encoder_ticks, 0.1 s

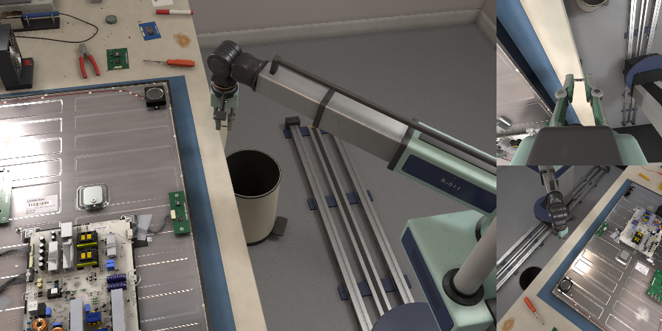R joints -50 96 180 147 0 -96 63, 553 601 894, 0 1 -100, -22 -98 0, 19. Torso joints 548. Camera -496 793 1976, 63 -16 -76, -20 -98 4
1479,3142,180,147,2052,956,2762,19,548

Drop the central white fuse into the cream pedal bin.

1543,3122,179,146,2048,972,2727,0,548
